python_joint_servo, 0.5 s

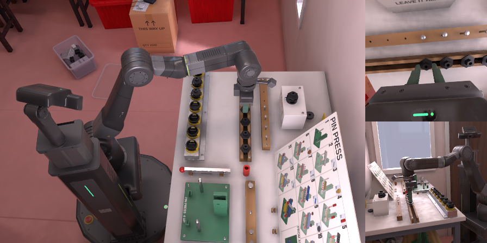R joints 87 41 46 0 92 16, 28 -613 54, 0 0 -100, -98 22 0, 31. Torso joints 177. Base. Camera -758 -384 1155, 57 1 -82, -13 -99 -11
arm.servo_j([1.515, 0.721, 0.809, 0.001, 1.609, 0.275])
arm.gripper.move(0.031)
torso.move(0.177)
base.move(0.000, 0.000, 0.000)

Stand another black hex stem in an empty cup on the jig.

arm.servo_j([1.516, 0.723, 0.821, 0.001, 1.595, 0.278])
arm.gripper.move(0.000)
